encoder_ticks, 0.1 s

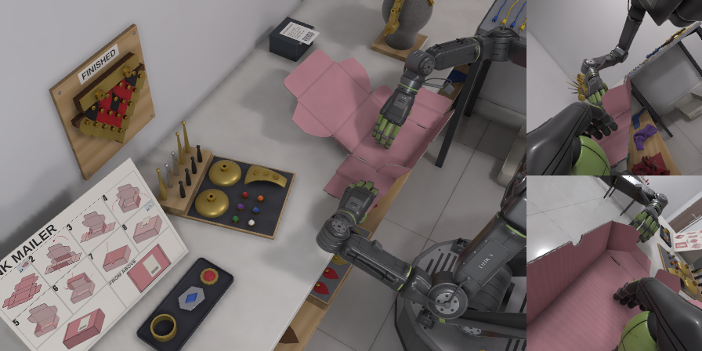R joints 63 36 -70 100 86 -63 -37, 446 -41 16, 9 1 -100, -3 100 0, 85, tips 14 -2 125, 20 98 126, 4 97 125, -12 99 122, -28 97 106. L joints 14 37 3 88 108 -96 -78, 396 244 14, 2 -56 -83, -2 83 -56, 59, tips 15 -10 125, 21 -84 125, 4 -84 125, -12 -85 122, -27 -86 109. Torso joints 325. Base. Camera 147 1163 1262, 34 -54 -77, -85 -53 0
2760,2454,1249,3188,3025,1334,1626,85,14,-2,125,20,98,126,4,97,125,-12,99,122,-28,97,106,2205,2465,2083,3050,3277,950,1165,59,15,-10,125,21,-84,125,4,-84,125,-12,-85,122,-27,-86,109,325,0,0,2048

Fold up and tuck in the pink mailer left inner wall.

2757,2448,1235,3181,3010,1329,1630,86,15,-3,124,21,97,126,4,98,126,-12,99,122,-28,99,105,2198,2448,2069,3086,3260,975,1190,55,15,-11,124,21,-81,125,4,-82,125,-12,-83,122,-27,-84,109,325,0,0,2048
